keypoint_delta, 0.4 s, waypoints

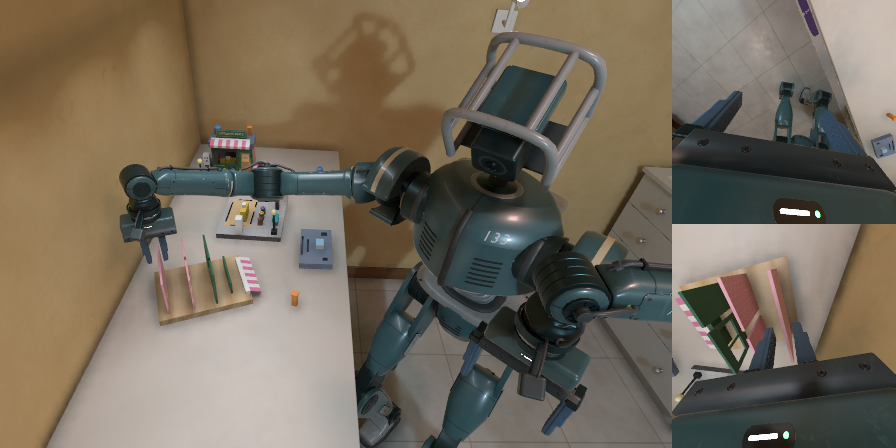R -380 695 749, 1 100 0, -92 1 -38, 25. L 275 514 315, 0 100 0, -73 0 69, 110. Base. Camera 1624, 5 60 80, 100 -7 0

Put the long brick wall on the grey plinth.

R501543500500501500500500500 L500500500 B500500500
